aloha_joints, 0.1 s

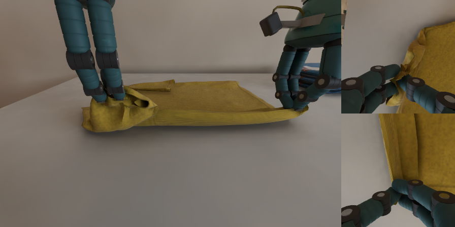R joints 98 77 -71 120 99 -87 66, 408 -218 850, -15 0 -99, 99 -1 -15, 0, tips 0 -5 144, 12 1 144, -12 7 147. L joints 132 58 -97 128 -75 70 106, 359 80 889, -3 0 -100, 97 23 -3, 0, tips 0 7 145, 12 -5 147, -12 -5 147. Torso joints 393. Base. Head 0 29. Camera 188 0 945, 88 0 -48, 0 -100 0
[2.306, 1.017, -1.690, 2.243, -1.314, 1.221, 1.857, 0.00, 0.000, 0.007, 0.145, 0.012, -0.005, 0.147, -0.012, -0.005, 0.147, 1.710, 1.341, -1.244, 2.099, 1.737, -1.521, 1.156, 0.00, 0.000, -0.005, 0.144, 0.012, 0.001, 0.144, -0.012, 0.007, 0.147, 0.393, 0.000, 0.000, 0.000, 0.000, 0.499]

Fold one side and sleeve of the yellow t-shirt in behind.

[2.289, 1.026, -1.668, 2.157, -1.262, 1.257, 1.688, 0.00, 0.000, -0.006, 0.139, 0.012, 0.006, 0.142, -0.012, 0.005, 0.142, 1.720, 1.325, -1.241, 2.057, 1.749, -1.540, 1.126, 0.00, 0.000, 0.003, 0.140, 0.012, -0.001, 0.144, -0.012, -0.001, 0.143, 0.393, 0.000, 0.000, 0.000, 0.000, 0.498]
